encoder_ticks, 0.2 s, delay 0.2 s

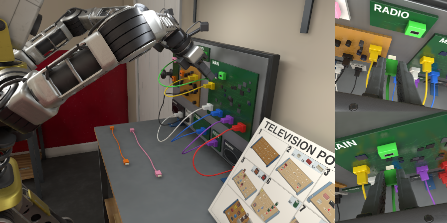R joints 133 37 -119 94 -98 67 -111, 588 -216 334, 70 -14 -70, -20 -98 0, 17. L joints 124 5 -102 72 -98 65 -118, 595 -55 373, 75 -15 -65, -20 -98 0, 17. Torso joints 385. Base. Camera 21 -874 524, 50 79 -35, 85 -53 1
3565,2472,689,3122,930,2809,782,17,3456,2103,889,2862,938,2786,700,17,385,0,0,2048

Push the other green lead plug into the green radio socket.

3553,2468,695,3079,937,2796,744,0,3456,2103,889,2862,938,2786,700,0,385,0,0,2048
